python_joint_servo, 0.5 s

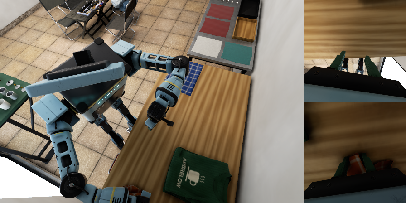R joints 104 31 -100 61 90 -73 9, 618 -281 816, 0 -1 -100, 35 -94 0, 42. L joints 120 24 -89 106 105 -93 82, 413 60 1016, -14 0 -99, 0 -100 0, 59. Torso joints 435. Base. Camera 656 -178 1852, -36 36 -86, 77 64 -5
right.servo_j([1.809, 0.549, -1.739, 1.057, 1.565, -1.280, 0.161])
right.gripper.move(0.042)
left.servo_j([2.096, 0.420, -1.548, 1.845, 1.831, -1.625, 1.434])
left.gripper.move(0.059)
torso.move(0.435)
base.move(0.000, 0.000, 0.000)

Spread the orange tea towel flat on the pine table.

right.gripper.move(0.023)
